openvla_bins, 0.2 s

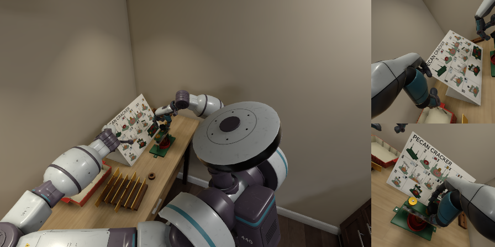R -150 15 1289, -7 77 63, -93 -28 23, 24, tips 12 28 153, 32 89 154, 9 56 87. L -399 101 1080, -25 55 80, 30 82 -48, 23, tips 24 -28 133, 25 -89 136, 9 -54 93. Base. Camera 1011, 6 -78 -63

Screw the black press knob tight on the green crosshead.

128 128 128 128 128 128 19 124 133 128 133 122 128 128 128 128 128 128 128 128 128 128 49 128 128 128 128 128 128 128 128 128 128 128 128
